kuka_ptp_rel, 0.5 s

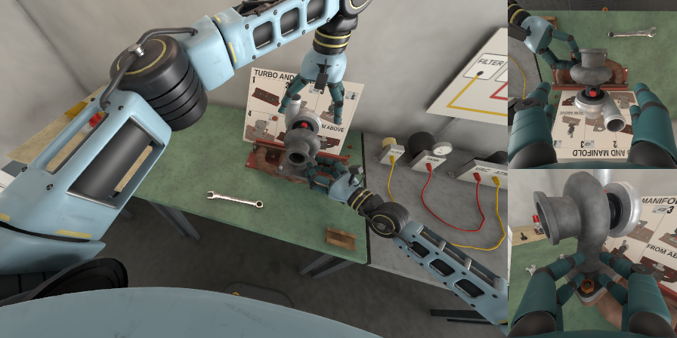R joints 10 58 -43 118 -112 2 -110, 490 -97 176, 67 72 -17, 73 -68 -1, 19, tips 19 -18 131, 19 17 131, -19 16 131, -19 -20 132. L joints 102 -6 -80 48 92 -104 -41, 530 -43 348, 1 0 -100, 9 100 1, 112, tips 19 66 131, 19 -66 131, -19 -66 131, -19 66 131. Torso joints 803. Base. Head 11 54. Camera 125 14 633, 57 12 -81, 20 -98 0

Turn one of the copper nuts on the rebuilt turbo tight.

R: PTP_REL {A1 -9.74, A2 -1.61, A3 7.66, A4 4.12, A5 -0.61, A6 2.04, A7 -3.56}
R: GRIP(18.7)
R: SET_ring({ring_x 0.0, ring_y 0.2, ring_z 0.0})
L: PTP_REL {A1 0.00, A2 0.40, A3 0.08, A4 0.91, A5 0.07, A6 -0.03, A7 0.52}
